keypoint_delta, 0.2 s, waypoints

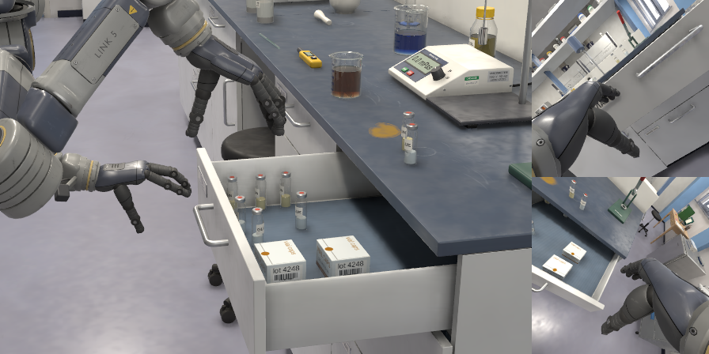R -47 383 1196, 0 100 0, 98 0 21, 96, tips 15 -12 123, 21 106 124, 4 106 125, -13 107 122, -28 104 102. L -202 666 1562, 62 78 8, -78 63 -5, 96, tips 15 12 123, 21 -106 124, 4 -106 125, -13 -107 122, -28 -104 102. Camera 724, 0 36 93, 100 0 0

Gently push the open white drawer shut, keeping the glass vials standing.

R500500500 L505516501506499501503494500
